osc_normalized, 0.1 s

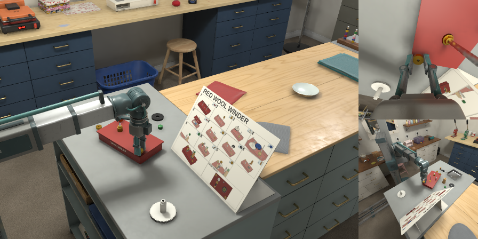R 236 -647 67, 0 0 -100, 80 -61 0, 25. Base. Camera -911 -515 986, 80 -20 -56, -22 -98 4

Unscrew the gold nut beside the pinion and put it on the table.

[0.000, 0.000, 0.000, 0.000, 0.000, 0.062, 0.69, 0.000, 0.000, 0.000]
